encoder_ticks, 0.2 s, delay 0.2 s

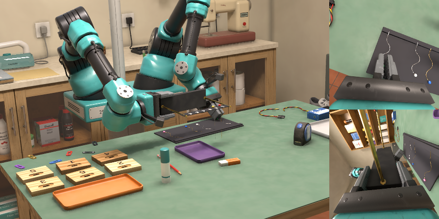R joints 9 59 68 66 88 143, 699 -140 931, -7 100 -1, 0 -1 -100, 60. L joints -18 50 116 57 -46 142, 598 114 829, 71 19 -68, 26 -97 0, 7. Camera 2222 -937 1401, -86 44 -27, 47 88 -5
2149,2716,2819,2797,3048,3678,60,1842,2616,3370,2699,1519,3666,7

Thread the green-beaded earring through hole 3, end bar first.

2149,2717,2819,2802,3052,3675,50,1828,2570,3360,2754,1536,3658,5
